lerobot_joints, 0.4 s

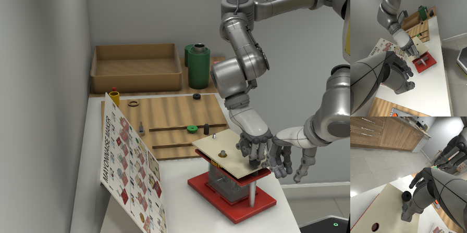R joints 85 16 -75 72 106 -54 -36, 635 183 170, 0 0 -100, -18 98 0, 33, tips 14 16 126, 17 85 126, 7 48 74, -11 46 66. L joints 50 64 -28 90 105 -84 -46, 654 359 248, 0 0 -100, -22 98 0, 14, tips 16 -35 134, 25 -66 135, 6 -66 135, -11 -66 131. Torso joints 810. Base. Camera 1283 1121 925, -36 -80 -49, -91 41 0
{"right_j1.pos": 85.0, "right_j2.pos": 16.3, "right_j3.pos": -75.0, "right_j4.pos": 72.1, "right_j5.pos": 106.3, "right_j6.pos": -54.4, "right_j7.pos": -36.2, "right_grip.pos": 32, "right_thumb_x.pos": 13.8, "right_thumb_y.pos": 16.4, "right_thumb_z.pos": 125.5, "right_index_x.pos": 16.9, "right_index_y.pos": 84.5, "right_index_z.pos": 125.9, "right_middle_x.pos": 6.9, "right_middle_y.pos": 47.5, "right_middle_z.pos": 73.6, "right_ring_x.pos": -11.4, "right_ring_y.pos": 45.5, "right_ring_z.pos": 66.1, "left_j1.pos": 49.9, "left_j2.pos": 64.3, "left_j3.pos": -28.3, "left_j4.pos": 90.4, "left_j5.pos": 104.6, "left_j6.pos": -83.8, "left_j7.pos": -45.8, "left_grip.pos": 14, "left_thumb_x.pos": 16.0, "left_thumb_y.pos": -35.4, "left_thumb_z.pos": 134.2, "left_index_x.pos": 24.5, "left_index_y.pos": -65.7, "left_index_z.pos": 135.2, "left_middle_x.pos": 6.3, "left_middle_y.pos": -65.7, "left_middle_z.pos": 135.3, "left_ring_x.pos": -11.2, "left_ring_y.pos": -66.3, "left_ring_z.pos": 131.4, "t1.pos": 810.2, "forward.pos": 0.0, "left.pos": 0.0, "turn_left.pos": 0.0}

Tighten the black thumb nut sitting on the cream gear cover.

{"right_j1.pos": 84.4, "right_j2.pos": 18.1, "right_j3.pos": -74.8, "right_j4.pos": 73.9, "right_j5.pos": 106.1, "right_j6.pos": -54.5, "right_j7.pos": -36.2, "right_grip.pos": 50, "right_thumb_x.pos": 11.3, "right_thumb_y.pos": 3.9, "right_thumb_z.pos": 134.1, "right_index_x.pos": 16.3, "right_index_y.pos": 96.3, "right_index_z.pos": 135.5, "right_middle_x.pos": 6.9, "right_middle_y.pos": 47.2, "right_middle_z.pos": 80.3, "right_ring_x.pos": -10.9, "right_ring_y.pos": 43.5, "right_ring_z.pos": 71.1, "left_j1.pos": 49.9, "left_j2.pos": 64.3, "left_j3.pos": -28.3, "left_j4.pos": 90.4, "left_j5.pos": 104.6, "left_j6.pos": -83.8, "left_j7.pos": -45.8, "left_grip.pos": 14, "left_thumb_x.pos": 15.8, "left_thumb_y.pos": -35.8, "left_thumb_z.pos": 134.3, "left_index_x.pos": 24.7, "left_index_y.pos": -65.8, "left_index_z.pos": 135.0, "left_middle_x.pos": 6.3, "left_middle_y.pos": -65.5, "left_middle_z.pos": 135.4, "left_ring_x.pos": -11.3, "left_ring_y.pos": -66.2, "left_ring_z.pos": 131.4, "t1.pos": 810.2, "forward.pos": -0.1, "left.pos": 0.1, "turn_left.pos": 0.0}
